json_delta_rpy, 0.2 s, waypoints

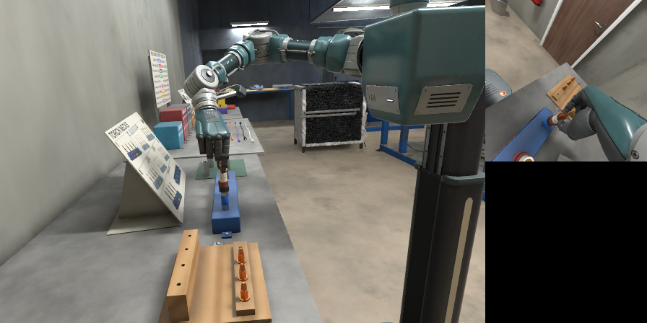R 479 -31 964, 1 0 -100, -23 97 0, 5, tips 16 34 124, 16 62 126, 7 45 63, -10 43 56, -23 42 50. Base. Camera 471 667 1180, -6 -96 -29, -100 8 -5

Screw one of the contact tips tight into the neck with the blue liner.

{"arm": {"position": {"x": 0.2, "y": 1.0, "z": -0.5}, "rotation": {"roll": 0.1, "pitch": 0.0, "yaw": 28.0}, "grip": 0.06, "thumb": {"thumb_x": 0.4, "thumb_y": -1.1, "thumb_z": 0.1}, "index": {"index_x": 0.4, "index_y": -0.4, "index_z": -0.1}, "middle": {"middle_x": 0.0, "middle_y": 0.0, "middle_z": -0.1}, "ring": {"ring_x": -0.1, "ring_y": 0.1, "ring_z": -0.1}, "little": {"little_x": 0.4, "little_y": 0.0, "little_z": -0.5}}, "base": {"forward": 0.1, "left": 0.0, "turn_left": 0.0}}
